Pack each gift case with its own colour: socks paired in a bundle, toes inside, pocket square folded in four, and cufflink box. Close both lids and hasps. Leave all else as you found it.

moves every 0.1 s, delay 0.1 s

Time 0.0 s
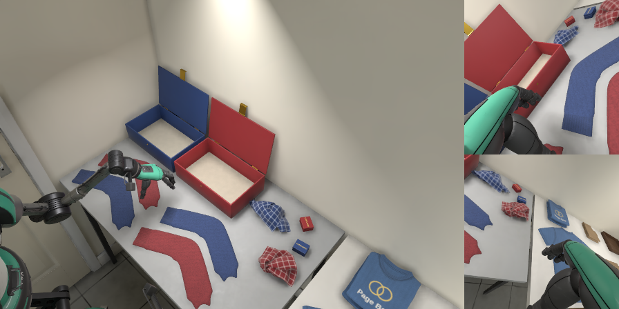C547 R478749325500600500591500542096t515488623i521606624m504606625r487607622l472604602e414728246 L427768454500600499410499457096t515512623i521394624m504394625r487393622l472396602e337767436

hold
B501500505
B503500517
B506501534
B509502550
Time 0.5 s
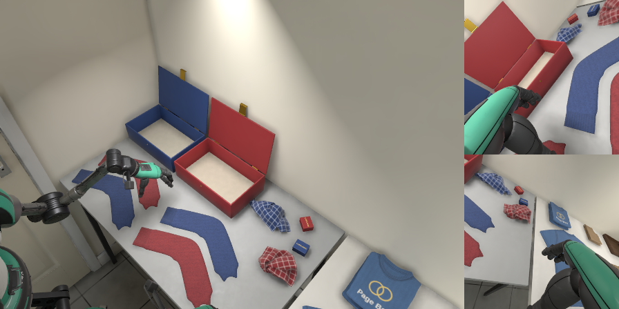C547 R479749330500600500590500545096t515488623i521606624m504606625r487607622l472604602e417728247 L424767457500600499411500455096t515512623i521394624m504394625r487393622l472396602e336767436

B511502562
B512502570
B513502573
B513503572
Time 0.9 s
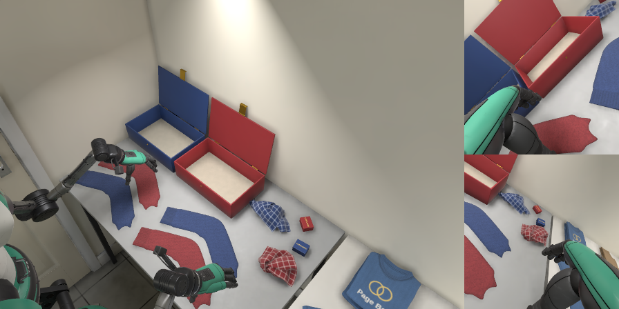C547 R482749359500600500580500560096t515488623i521606624m504606625r487607622l472604602e433728265 L406768475500600499420499440096t515512623i521394624m504394625r487393622l472396602e323767439

B511502565
B509502553
R499499499 B506501538
B504501520
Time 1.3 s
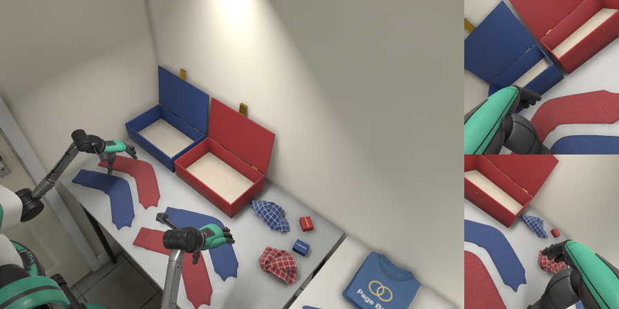C547 R480749388500600499569500572096t515488623i521606624m504606625r487607622l472604602e449728288 L386768490500600499431499427096t515512623i521394624m504394625r487393622l472396602e309767439

hold
hold
hold
hold
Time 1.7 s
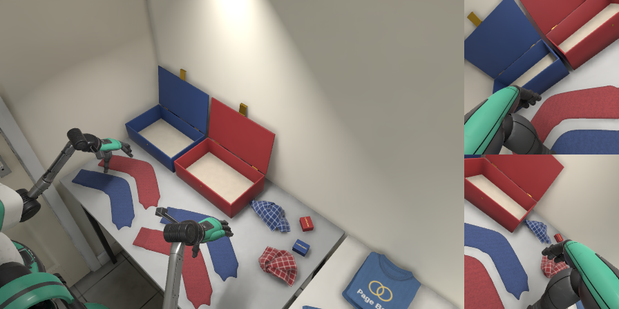C547 R480749391500600500568500574096t515488623i521606624m504606625r487607622l472604602e451728293 L383768491500600499433499426096t515512623i521394624m504394625r487393622l472396602e306767439

L495500506500499500500t500499500i500501500m500501500r500501500l500501500
L490500511t500494501i500506501m500507500r500507500l500505503
L486501516500498500500t500489501i500511501m500512500r500512500l500508504
L483502519500497500500t500485501i500514501m500512500r500512500
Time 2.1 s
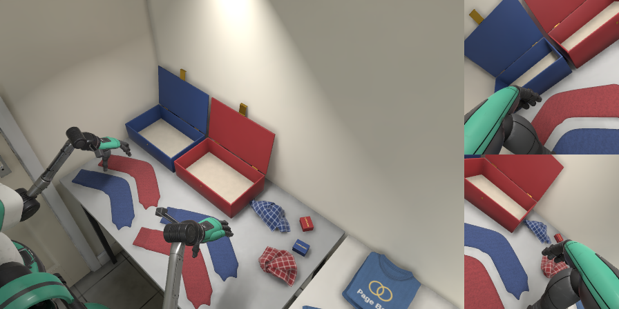C547 R480749391500600500568500574096t515488623i521606624m504606625r487607622l472604602e451728293 L380768494500600499434499425094t515508624i521399625m504398625r488398622l472399604e305767440

L481503522500497500500t500487500i500512500m500512500r500512500l501507503
L480504524501497500500t500488500i500511500m500512500r500512500l500507503
L480507525501497500500t500494500i500510500m500512500r500512500l500511502
L480509524500497500500t500494500i500505500m500505500r500505500
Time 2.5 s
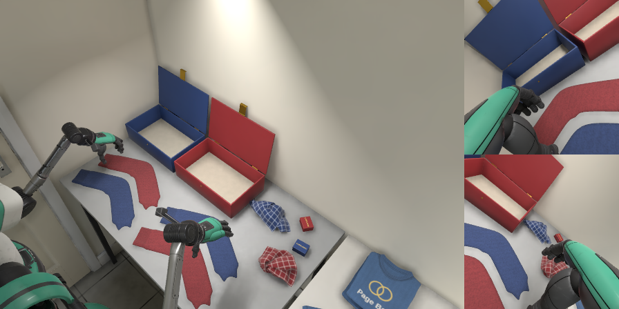C547 R480749391500600500568500574096t515488623i521606624m504606625r487607622l472604602e451728293 L373769503500600500437500422061t515491624i521415626m504415625r488414622l472408608e302766441

L481510523500497500500t500496500i500504500m500504500r500504500l500505500
L482511522501497500500t500496500l500503500
L484513521501497500500t500495500i500504500m500503500
L486515519500497500500t500499500i500501500m500501500
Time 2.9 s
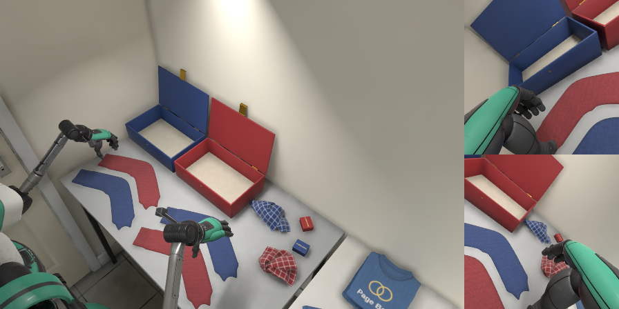C547 R480749391500600500568500574096t515488623i521606624m504606625r487607622l472604602e451728293 L366774512500600500440500420051t515486624i521421626m504420625r488420622l472417609e298765441

L488515517500497500500i500499500
L490516515501497500500
L492518513501497500500i500499500
L493521510
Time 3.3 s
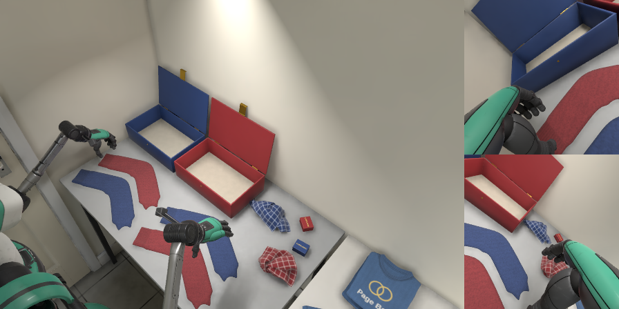C547 R480749391500600500568500574096t515488623i521606624m504606625r487607622l472604602e451728293 L361780519500600500443500418050t515486624i521421626m504421625r488420622l473418609e296765441

L495523508500498500500
L497523506
L498519505
L498515504500499500500
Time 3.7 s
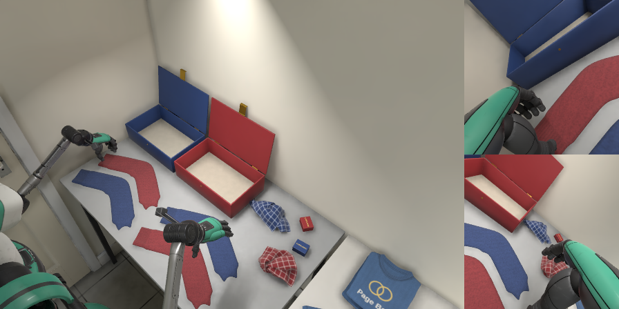C547 R479749391500600500568500574096t515488623i521606624m504606625r487607622l472604602e451728293 L359790522500600500445500416050t515486624i521421626m504421625r488420622l473418609e296767440

L499509502
hold
hold
hold
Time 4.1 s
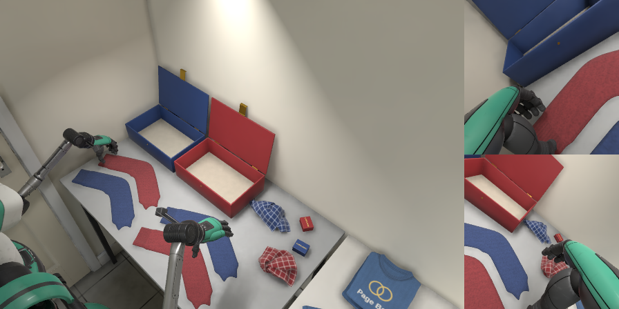C547 R479749391500600500568500574096t515488623i521606624m504606625r487607622l472604602e451728293 L359793523500600500446500416050t515486624i521421626m504421625r488420622l473418609e296767439

hold
hold
hold
L499499500
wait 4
R497501503501500502500
R493502508503499504500
R487503514506499507500e501501504
R482503520509499510500e501501503
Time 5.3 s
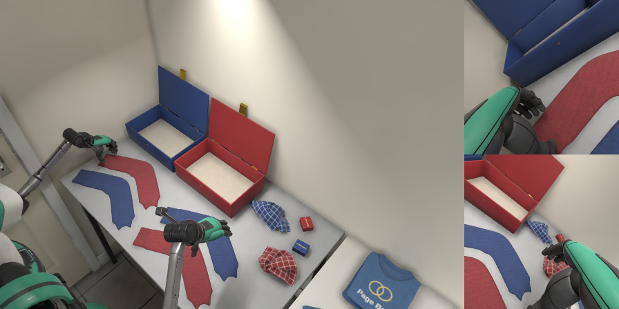C547 R478750393498600501567500574096t515488623i521606624m504606625r487607622l472604602e451728294 L359793523500600500446500416050t515486624i521421626m504421625r488420622l473418609e295767439

R476503525512499514500e501502505
R470503530514499518500e501505506 L500499500
R464501534516499523500e501506508
R460497537517500527500e501507510
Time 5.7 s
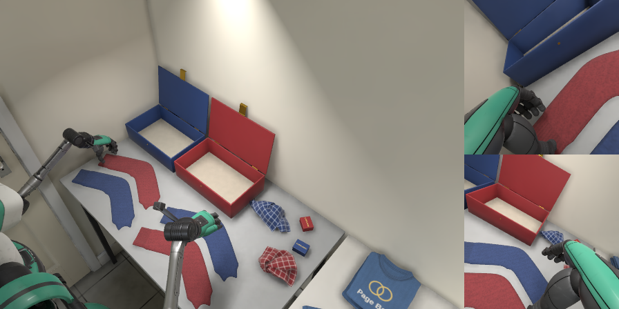C547 R468751403480597516566501575096t515488623i521606624m504606625r487607622l472604602e452729296 L359793523500600500446500416050t515486624i521421626m504421625r488420622l473418609e295767439

R456492539518501531500e501507511
R454486540519503536500e501507512
R454480539519504541500e500508513
R458473539518506545500e500508514
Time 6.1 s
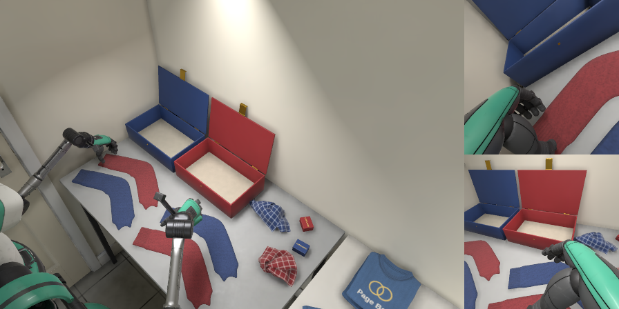C547 R450747420444574538565510576096t515488623i521606624m504606625r487607622l472604602e452732301 L359793523500600500446500416050t515486624i521421626m504421625r488420622l473418609e295767439

R463468538516508550500e500509516
R472466536514510555500e500509517
R483466534512512559500e500509517
R495470533509514562500e499509518
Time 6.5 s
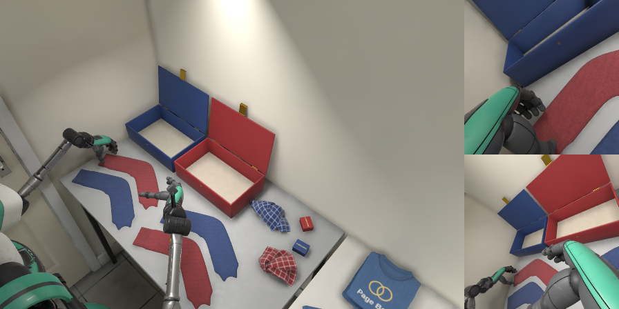C547 R434733436418514556557534574096t515488623i521606624m504606625r487607622l472604602e452736307 L359793523500600500446500416050t515486624i521421626m504421625r488420622l472418609e295767439

R508478532506515564500e498509520
R520490532503517566500e498508522
R528505530500519568500
R531520529497521570500
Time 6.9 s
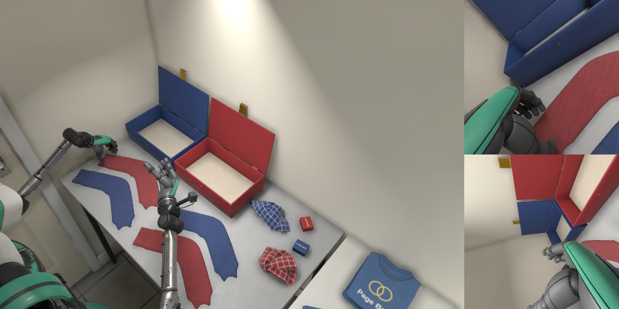C547 R437721449451446568527565571096t515488623i521606624m504606625r487607622l472604602e452739315 L359792523500600500446500416050t515486624i521421626m504421625r488420622l473418609e295767439

R529529528496521572500e496505530
R519533526498520572500e495504535
R505529524501518569500e493502539
R492523522503516564500e492498540
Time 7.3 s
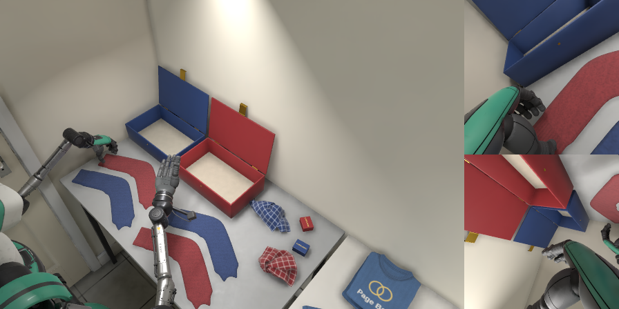C547 R451731461533439572476569569096t515488623i521606624m504606625r487607622l472604602e450742327 L359792523500600500446500416050t515486624i521421626m504421625r488420622l473418609e295767439

R484518520505515560500e490495540
R478519517506515557500e489495539
R476522514506516554500e488494537
R476526511506517552500e488494533
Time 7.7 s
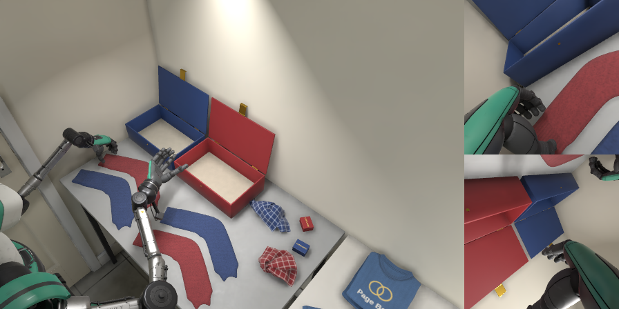C547 R448741469581486556449528581096t515488623i521606624m504606625r487607622l472604602e446741343 L359793523500600500446500416050t515486624i521421626m504421625r488420622l473418609e295767439

R478528508505519550500e487494530
R480530505505521548500e487495527
R481530503504522545500e487495524
R481528502504523542500e487495521
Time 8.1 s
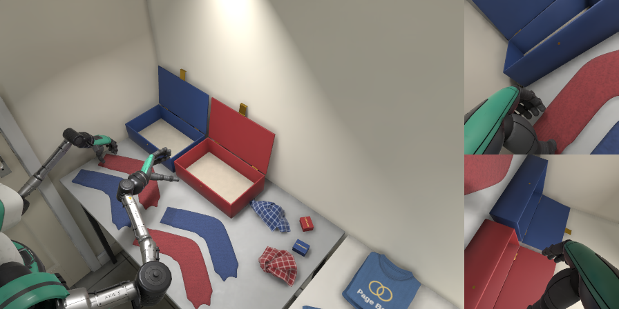C547 R439755472584542535466489594096t515488623i521606624m504606625r487607622l472604602e441739355 L359793523500600500446500416050t515486624i521421626m504421625r488420622l473418609e295767439

R480526501504524539500e487495520
R480524500504525535500e487495518
R480521499503525532500e488495517
R480517498503525528500e488495515
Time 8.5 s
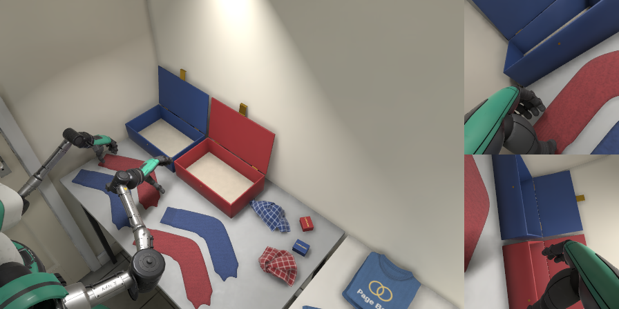C547 R431768471557581515509476597096t515488623i521606624m504606625r487607622l472604602e436737363 L359793523500600500446500416050t515486624i521421626m504421625r488420622l473418609e295767439

R481515497502524525500e488496514
R482511497502523522500e489496513
R483509497501522519500e490496512
R484508497501520516500e491496511
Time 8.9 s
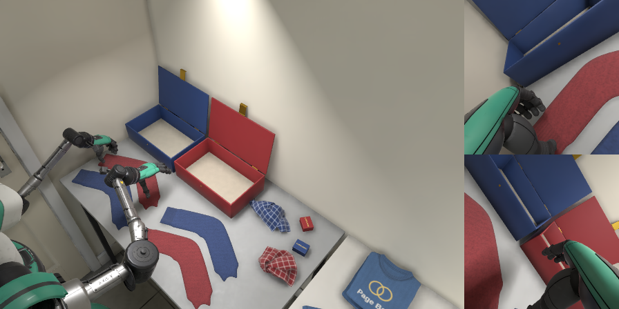C547 R422775470527596504548483586096t515488623i521606624m504606625r487607622l472604602e432735369 L359793523500600500446500416050t515486624i521421626m504421625r488420622l473418609e295767439

R486507497501518513500e492496508
R488505497500515511500e492497507
R490504497500513509500e493497506
R493503497500510507500e495498505
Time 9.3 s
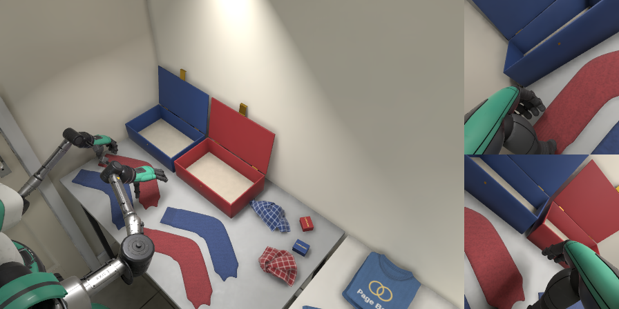C547 R415778469508600501571494570096t515488623i521606624m504606625r487607622l472604602e428734372 L359792523500600500446500416050t515486624i521421626m504421625r488420622l473418609e295767439

R494502498500508505500e497498503
R496501499500505503500
R498500500500503501500
hold
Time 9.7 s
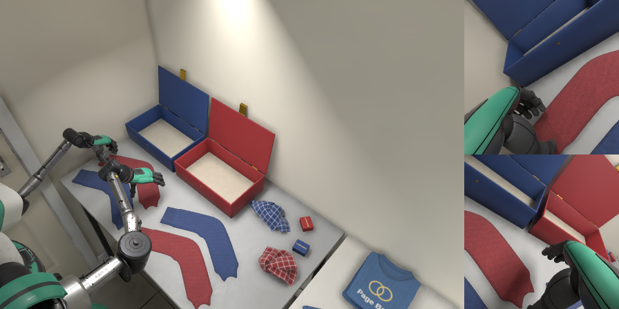C547 R412779468500600500579500561096t515488623i521606624m504606625r487607622l472604602e427733374 L359793523500600500446500416050t515486624i521421626m504421625r488420622l473418609e295767439

hold
hold
R500502499t500505501i500495501m500495500r500495500l500497502 L500500500i500501500r500504500l500504500
R500504499t500510501i500490501m500489500r500489500l500492504 L500501500t500492499i500504499m500502499
R500506500t500511501i500488501m500488500r500488500l500491504 Lt500498500i500502500m500502500r500502500l500502500
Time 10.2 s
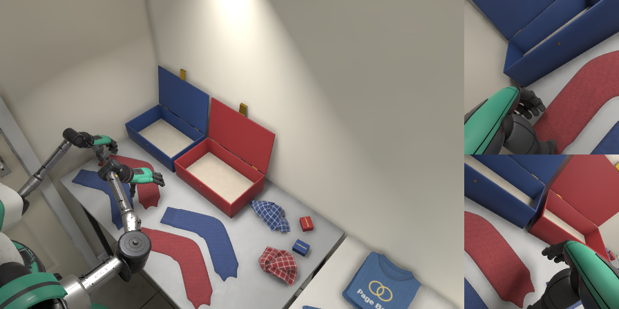C547 R412779468500600500580500560096t515489623i521604625m504605625r488605622l472604603e426734374 L359793523500600500446500416050t515486624i521421626m504421625r488421622l473419609e295767439

R500507500t500513500i500488500m500488500r500488500l501492504 L500502499t500494500i500503500m500502500r500501500l500501500
R500509500t500512500i500489500m500488500r500488500l501494503 Lt501485497i500508499m500505499
R500510499t500512500i500489500m500488500r500488500l500490502 L500502500t500498500i500501500m500501500
R500511499t500513500i500489500m500488500r500488500l500490502 L500502500t499505500m500501500
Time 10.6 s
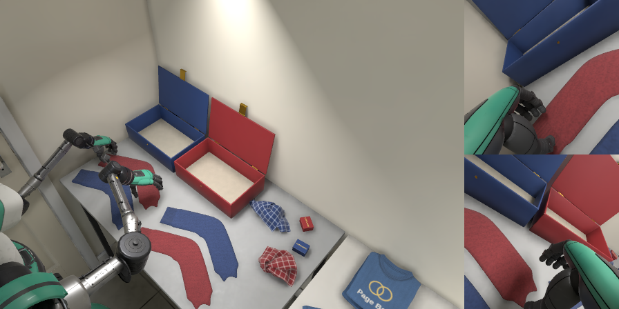C547 R412782468500600500580500560068t515505624i521588626m504589625r488589622l472593608e426735374 L359793523500600500446500416036t516477624i521426625m504424625r488424622l473422609e295767439

R500512500t500503500i500499500m500499500r500495500l500492500 L500503500t499509502m500499501
R500512500t501513498i500494499m500497499r500496500l500494500 L500502499
R499512500t500501500i500496500m500496500r500497500l500497500 L500502500
R499512500t500502500m500495500l500497500 L500502500
